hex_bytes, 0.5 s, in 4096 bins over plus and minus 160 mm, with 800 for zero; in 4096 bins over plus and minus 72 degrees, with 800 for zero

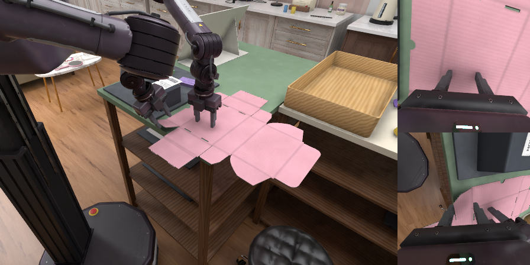R -121 503 725, 34 91 23, 61 -40 69, 46. L 31 528 753, 6 99 9, 84 0 -54, 55. Base. Camera 544, 1 61 79, 100 -1 0

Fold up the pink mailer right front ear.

85C9698786C06C5840F2B8087F88028008008007EF800800800
